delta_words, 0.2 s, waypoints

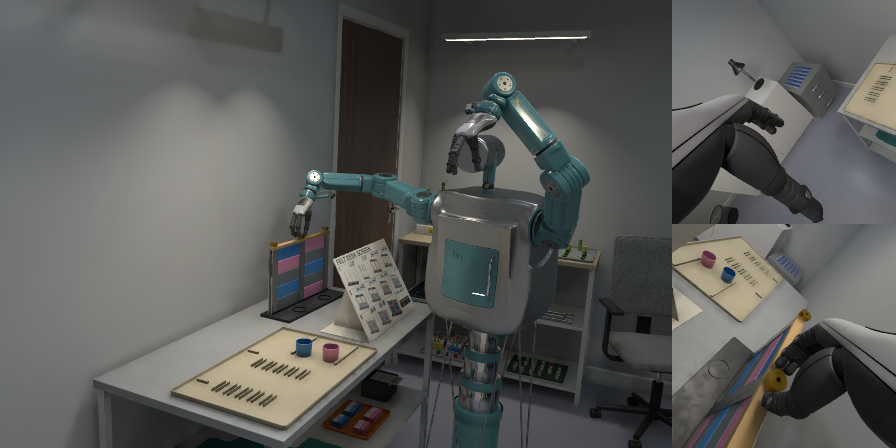R -115 466 2254, 0 100 -1, -50 -1 -87, 35, tips 15 22 124, 21 72 125, 4 72 125. L 325 125 1481, 0 100 0, 71 0 70, 96, tips 15 12 123, 21 -106 124, 4 -106 125. Base. Camera 750, 1 18 98, 100 -4 0

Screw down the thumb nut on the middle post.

R left 1 away 1 tipaway 1 ccw 24 open 1t500500500i500499500m500500500 L right 0
